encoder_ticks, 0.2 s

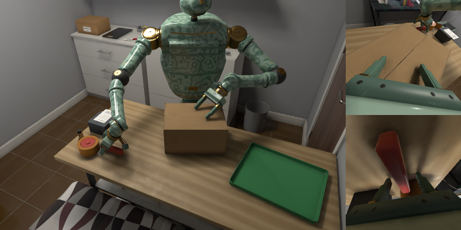R joints 69 34 -80 46 86 -108 -18, 541 -462 22, -18 -48 -86, 94 -35 1, 66. L joints 56 45 -69 126 60 -53 34, 441 31 179, 41 -70 -58, -86 -51 0, 88. Torso joints 344. Base. Camera 1467 -73 919, -80 -3 -60, -2 100 -2
2837,2430,1142,2567,3023,822,1845,66,2684,2564,1260,3482,2727,1443,2436,88,344,0,0,2048

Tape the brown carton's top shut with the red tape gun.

2838,2429,1142,2564,3023,823,1843,26,2685,2560,1255,3474,2734,1439,2437,88,343,0,0,2048
